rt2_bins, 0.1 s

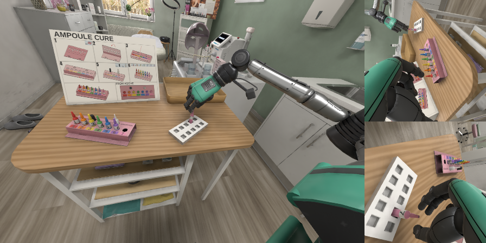R 521 -328 916, 44 -7 -90, -8 99 -12, 25, tips 15 27 125, 24 67 125, 6 66 126, -10 41 66, -22 39 59. L 540 314 1007, 60 -20 -78, 32 95 0, 61, tips 15 5 124, 15 -99 126, 6 -44 74, -10 -40 66, -21 -39 60. Base. Head -30 28. Camera 189 -45 1198, 62 -44 -65, -48 -87 12

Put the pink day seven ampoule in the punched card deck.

0 128 128 127 128 128 128 190 128 128 128 128 128 128 128 128 128 128 128 128 128 128 128 128 128 128 128 128 128 92 128 128 128 128 128 128 128 128 128 128 128 128 128 128 128 128 128 128 128 128
